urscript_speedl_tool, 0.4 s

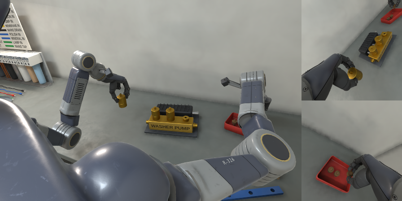R 363 509 663, 0 100 0, 68 0 73, 15, tips 15 32 124, 23 62 126, 6 62 125, -10 43 56, -22 42 51. L -178 417 749, 0 100 0, -68 0 -73, 30, tips 14 -24 124, 24 -70 125, 6 -69 125, -10 -43 56, -22 -42 51. Base. Camera 594, -6 51 86, 99 11 0

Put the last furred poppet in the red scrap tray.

speedl(in_tool([-0.006, 0.002, 0.097, 0.00, 0.00, 0.00]), a=5) # right
rq_move(255) # right
set_thumb([0.000, 0.000, 0.000]) # right
set_index([0.000, 0.000, 0.000]) # right
set_middle([0.000, 0.000, 0.000]) # right
set_ring([0.000, 0.000, 0.000]) # right
set_little([0.000, 0.000, 0.000]) # right
speedl(in_tool([0.000, 0.000, 0.000, 0.00, 0.00, 0.00]), a=5) # left
rq_move(214) # left
set_thumb([0.000, 0.007, 0.001]) # left
set_index([-0.001, 0.000, 0.003]) # left
set_middle([0.000, -0.003, 0.003]) # left
set_ring([0.000, 0.000, 0.000]) # left
set_little([0.000, 0.000, 0.000]) # left
set_base([0.000, 0.000, 0.000])
